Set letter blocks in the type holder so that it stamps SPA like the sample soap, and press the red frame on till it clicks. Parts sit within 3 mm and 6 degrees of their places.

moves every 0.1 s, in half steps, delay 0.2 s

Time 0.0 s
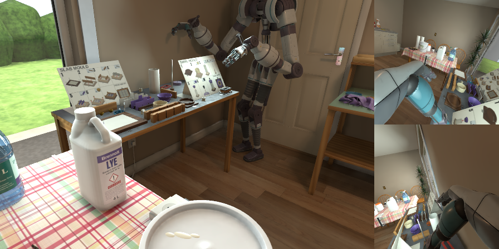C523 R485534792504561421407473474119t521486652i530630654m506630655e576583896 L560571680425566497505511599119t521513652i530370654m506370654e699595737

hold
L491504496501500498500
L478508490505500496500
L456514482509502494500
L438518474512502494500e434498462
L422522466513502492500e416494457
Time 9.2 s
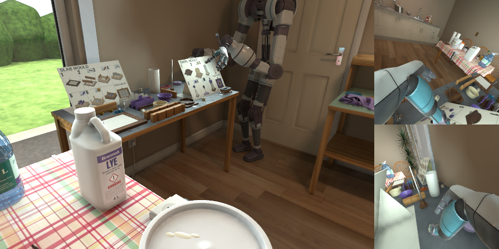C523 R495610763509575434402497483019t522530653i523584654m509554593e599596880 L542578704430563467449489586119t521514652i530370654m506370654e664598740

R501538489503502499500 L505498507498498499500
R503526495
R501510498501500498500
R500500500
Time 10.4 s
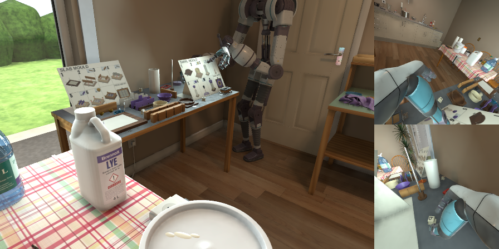C523 R495623759511576436401500483020t522530653i522586654m509554593e598596878 L545578707431562462446491584119t521514652i530370654m506370654e666599743

R495508493500502500500e498500495
R495504493e500500491
R498508495
R498508495
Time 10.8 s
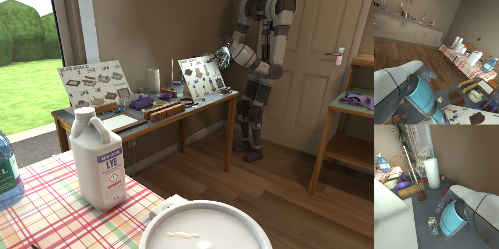C523 R494624757510576436401500484020t522530653i522586654m509554593e596595878 L545578707431562462446491584119t521514652i530370654m506370654e666599743

R499510493
R499508493
R501508494
R501508494
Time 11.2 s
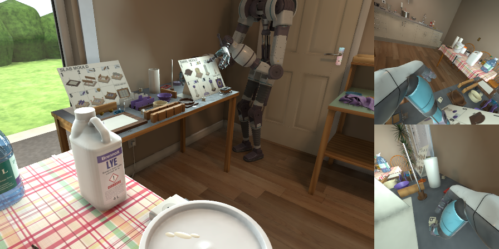C523 R494626756510576436401500484020t522530653i522586654m509554593e596595876 L545578707431562462446491584119t521514652i530370654m506370654e666599743

R501510494
R501510494
R500510496e498500499
R500508496e492498507
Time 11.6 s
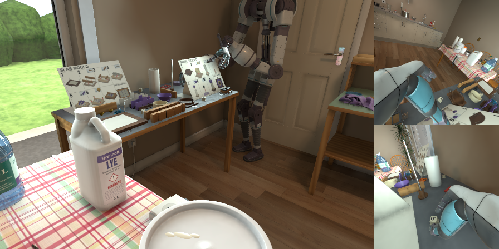C523 R494628754510576436401500484020t522530653i522586654m509554593e596595875 L545578707431562462446491584119t521514652i530370654m506370654e666599743

R499508497e492496507
R500510500e496498503
R501510498e497498505
R503514499e493496510
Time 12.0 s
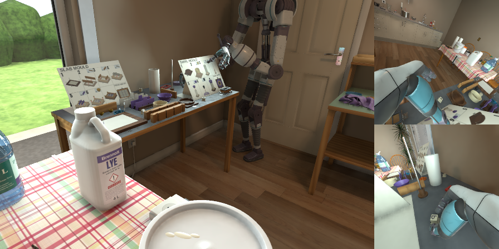C523 R494630754510576436401500484020t522530653i522586654m509554593e595595875 L545578707431562462446491584119t521514652i530370654m506370654e666599743

R500500500e500500500 L500500500
Rt499500500
hold
hold
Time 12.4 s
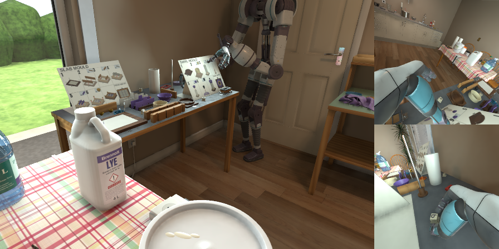C523 R494632754511576436401500484020t522530653i522586654m509554593e594594876 L545578707431562462446491584119t521514652i530370654m506370654e666599743

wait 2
R498498499t498500499
R498492499
R500486500t499500500
R500490500
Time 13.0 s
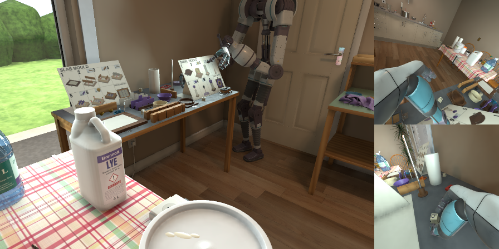C523 R494631753510576436401500484020t521530653i522586654m509554593e595595876 L545578707431562462446491584119t521514652i530370654m506370654e666599743

Rt501500500
Rt501500500
hold
Rt500501500
R502500501t500504500i500496500
R504500502t500504500
Rt500504500
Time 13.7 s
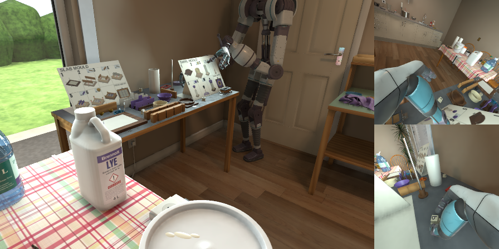C523 R494630753510576436401500484020t521530653i522586654m509554593e595595876 L545578707431562462446491584119t521514652i530370654m506370654e666599743

Rt500504500i500496500
hold
Rt500503500i501496500
Rt500503500i501496500
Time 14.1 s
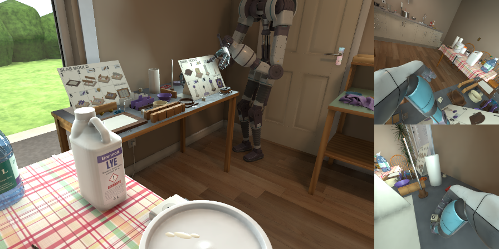C523 R494630754510576436401500484012t521535653i523582655m509554593e595595876 L545578707431562462446491584119t521514652i530370654m506370654e666599743

Rt500503500i501496500
Rt500503500i500496500
Rt499500500i499500500
Rt500503499i500497499m500500499
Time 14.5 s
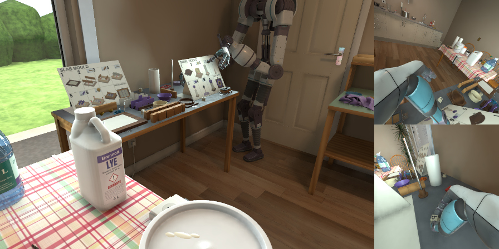C523 R494630754510576436401500484007t522539653i524577655m509554593e595595876 L545578707431562462446491584119t521514652i530370654m506370654e666599743

Rt501507498i501493498m500499496
hold
Rt500507498i501493498m500500496
Rm500500496
R500488500m500500496 L501490494503502499500
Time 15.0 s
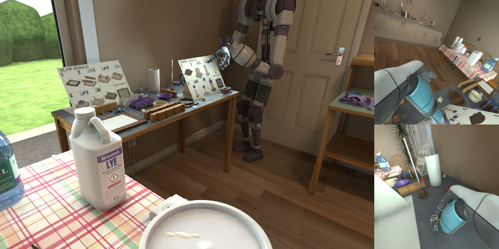C523 R494630754510576436401500484005t522540653i524576655m509554590e595595876 L545578707431562462446491584119t521514652i530370654m506370654e666599743

R501472503m500500496 L504478484504504497500
R504448511 L511458474505508498500
R510432521500502500500t501507498m500500496 L518442464508514497500e495490460
R514418534 L523432458511518496500e496486449
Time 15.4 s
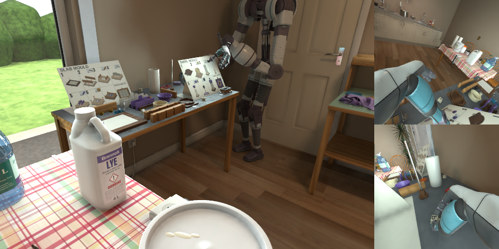C523 R494626754510576436401500484004t521540653i524575655m509554584e595595876 L546576706431563464447490584119t521514652i530370654m506370654e665598742

R520412546 L525436454512520499500e500484451
R522410554498500499500t501507499m500501498 L519448462509518500500e504488462
R524416559498502499500 L513466473505512498500e501492471
R523412561 L507480486503506499500e499494484
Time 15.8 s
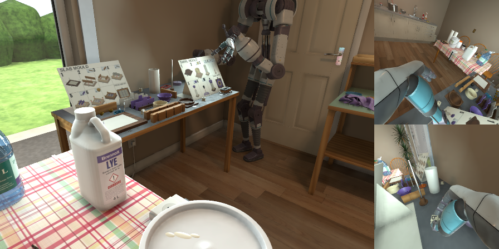C523 R497609761509576436401499486004t521540652i524575655m509554581e596594883 L550562698428566478458484589119t521514652i530370654m506370654e665596733

R524410559498502499500 Le501498494
R522408554498502499500
R522408551500504500500m500501499
R522406549500506500500
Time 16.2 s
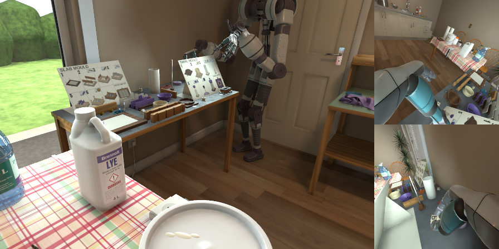C523 R502590774507575435401499488005t521540653i524575655m509555579e597593893 L552557694427567484464482591119t521514652i530370654m506370654e665594729

R523406547498506499500
R527408549497508501500
R528410552497510501500
R527416549497508501500
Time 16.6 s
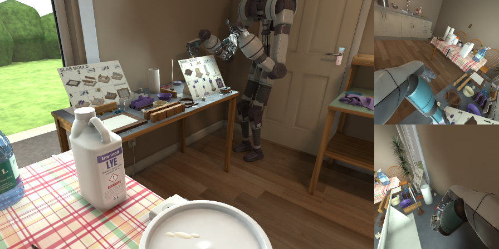C523 R507570785504575434400498493005t521540653i524575655m509556578e595591899 L552558694428567484463482591119t521514652i530370654m506370654e665594729

R524426546500506500500
R518444536500504500500
R511462523500502500500 L500500500
R505478512e487492509
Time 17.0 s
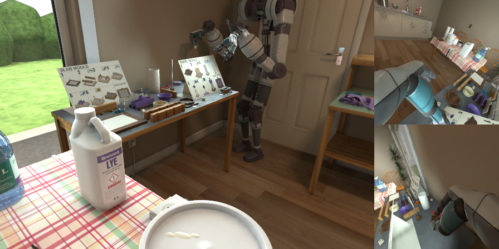C523 R512551796498573432400497500005t521540653i524575655m509556578e594589903 L552558694428567484463482591119t521514652i530370654m506370654e665594729

Re490494506
hold
hold
hold
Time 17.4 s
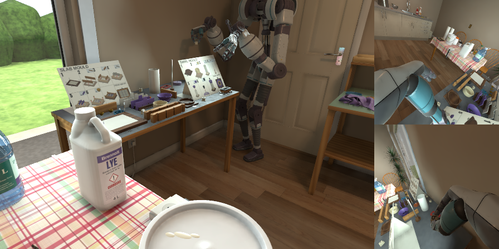C523 R514546799497573432400497501005t521540653i524575655m509556578e591587904 L552558694428567484463482591119t521514652i530370654m506370654e665594729

B500501499
B500503497
B500507495
B500510492
R502500496500502500500 B501513489
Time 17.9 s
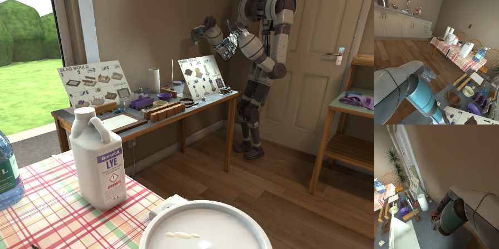C523 R514546800497573432400497501005t521540653i524575655m509556578e592587904 L551558694428567484464482591119t521514652i530370654m506370654e665594728

B501516487
B501519485
B501522483
B501524480
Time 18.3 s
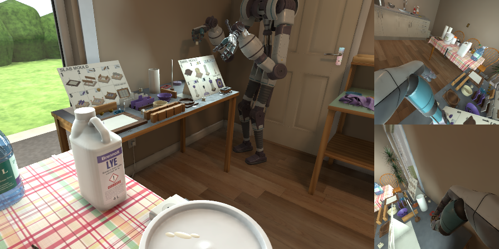C523 R515546799494573432400497505005t521540653i524575655m509556578e596588901 L550558692427567486466482592119t521514652i530370654m506370654e664594723

B501526478
B502529477
Rt502507498 B502531475
B502533473
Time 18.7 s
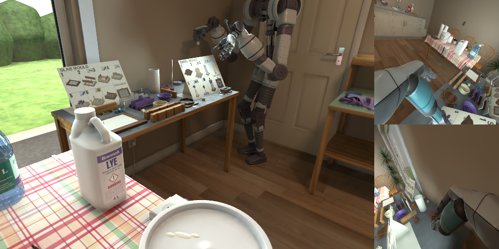C523 R518546797490573433401497511005t521540653i524575655m509556578e605588894 L546558689426567491472482594119t521514652i530370654m506370654e662594713

B502534472
B502536471
B502537470
B502538469
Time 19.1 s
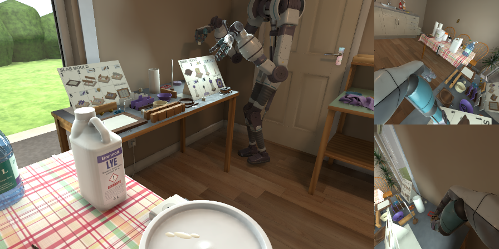C523 R521546795485573434402497519005t522540653i524575655m509556578e615588884 L540558685426567497479482596119t521514652i530370654m506370654e658594699

B502538469
B503539468
B503539468
B502539468
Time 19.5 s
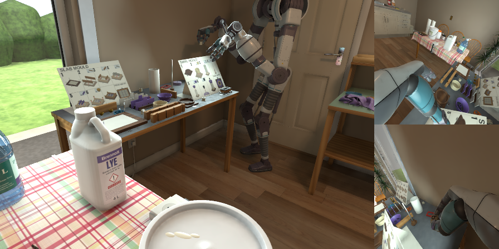C523 R524546792479573435404497528005t522540653i524575655m509556578e627588872 L533558680426567504489482598119t521514652i530370654m506370654e651594684

B502539469
B502538469
B502537470
B502536471
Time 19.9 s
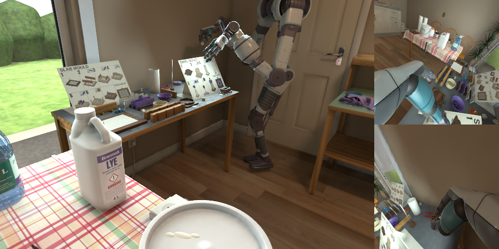C523 R527546788473573438407497537005t522540653i524575655m509556578e637588858 L525558676427567511498482598119t521514652i530370654m506370654e644594668

B502535472
B502533473
B502531474
B502529476
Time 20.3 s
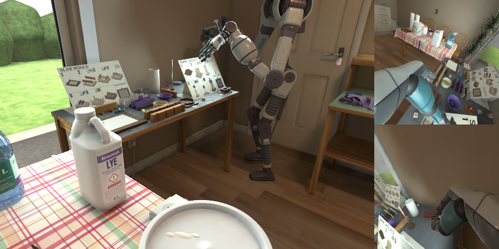C523 R530546785467573440411497545005t522540653i524575655m509556578e646588845 L518558673428567517507482598119t521514652i530370654m506370654e635594655

B502527478
B501525480
B501522482
B501519484
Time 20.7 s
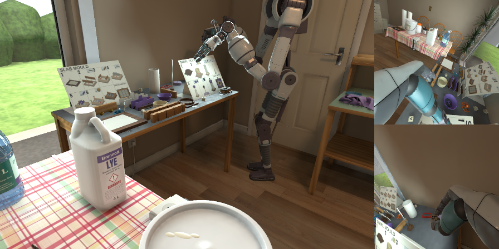C523 R532546782463573443415497552005t522540653i524575655m509556578e652588833 L512558672429567523514482597119t521514652i530370654m506370654e627594645

B501516487
B500513489
B500510492
B500508494
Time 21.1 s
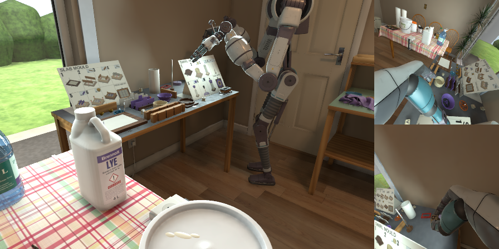C523 R533546779460573445417497556005t522540653i524575655m509556578e655588825 L508558671431567526519482597119t521514652i530370654m506370654e621594638

B500505497
hold
B501501500
B501502500
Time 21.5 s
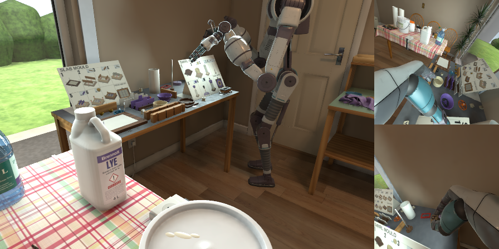C523 R534546778459573446418497558005t522540653i524575655m509556578e657588822 L506558670431567528521482596119t521514652i530370654m506370654e619594635

B501504500
B501506500
B502508500
B503510500
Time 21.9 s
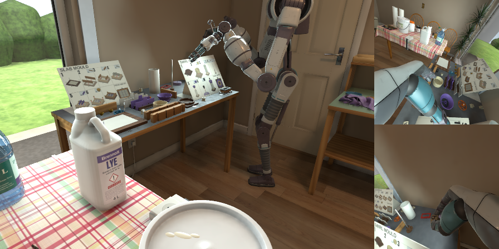C523 R533546778459573446418497558005t522540653i524575655m509556578e656588821 L506558670431567527521482596119t521514652i530370654m506370654e619594634

B503511500
B503512500
B503514500
B504515500
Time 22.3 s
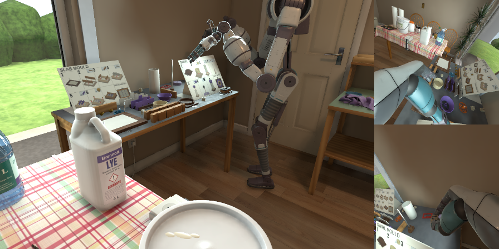C523 R531546774459573446418497558005t522540653i524575655m509556578e654588817 L504558666431567527521482596119t521514652i530370654m506370654e617594631

B504517500
B505518500
B505520500
B505521500
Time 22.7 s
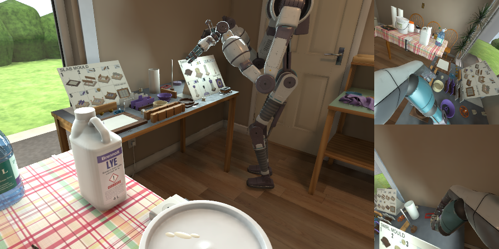C523 R528546768459573446418497557005t522540653i524575655m509556578e651588811 L501558660431567527521482596119t521514652i530370654m506370654e614594625

B506523500
B506524500
B506525500
B507526500
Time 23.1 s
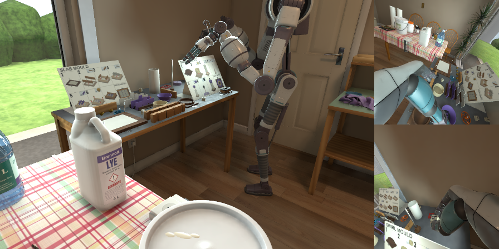C523 R524546760459573446418497557005t522540653i524575655m509556578e647588802 L497558651431567527521482596119t521514652i530370654m506370654e610594616

B507528500
B507529500
B508530500
B508531500
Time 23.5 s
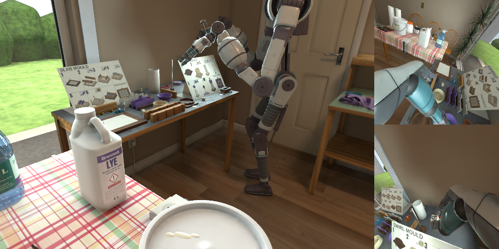C523 R519546749459573446418497558005t522540653i524575655m509556578e642588792 L491558641431567527521482596119t521514652i530370654m506370654e604594605

B508532500
B509533500
B509534500
B509535500
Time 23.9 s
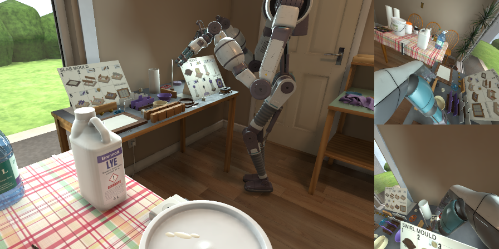C523 R513546736459573446418497558005t522540653i524575655m509556578e636588779 L485558628431567527521482596119t521514652i530370654m506370654e598594593

B509535500
B509536500
B509537500
B510538500
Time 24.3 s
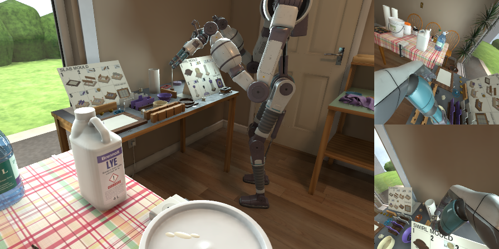C523 R507546724459573446418497557005t522540653i524575655m509556578e629588765 L479558616431567527521482596119t521514652i530370654m506370654e591594579

B510539500
B510539500
B510539500
B510540500
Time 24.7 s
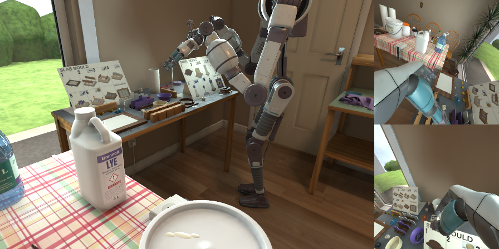C523 R498546707459573446418497558005t522540653i524575655m509556578e621588750 L471558599431567527521482596119t521514652i530370654m506370654e584594563

B510540500
B510540500
B510540500
B510541500
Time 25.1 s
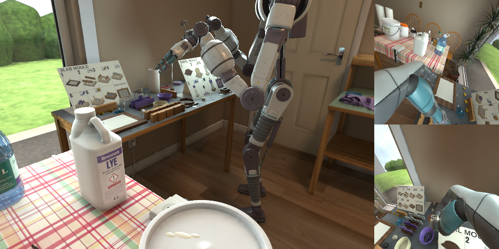C523 R490546691459573446418497558005t522540653i524575655m509556578e614588734 L463558582431567527521482596119t521514652i530370654m506370654e576594547

Rt500507498 B511541500
B511541500
B510541500
B510541500
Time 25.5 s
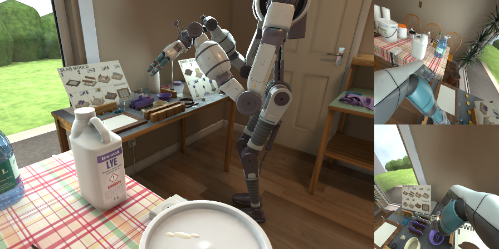C523 R482546674459573446418497558005t522540653i524575655m509556578e605588717 L455558566431567527521482596119t521514652i530370654m506370654e568594531

B510541500
B510540500
B510540500
B511540500
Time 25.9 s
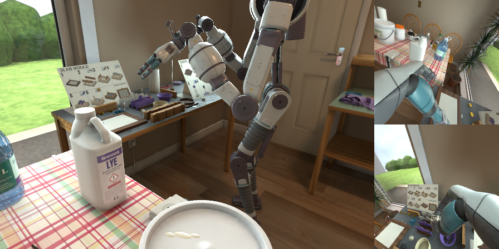C523 R474546657459573446418497557005t521540653i524575655m509556578e597588700 L447558549431567527521482596119t521514652i530370654m506370654e560594514

B510539500
B510539500
B510538500
B510538500
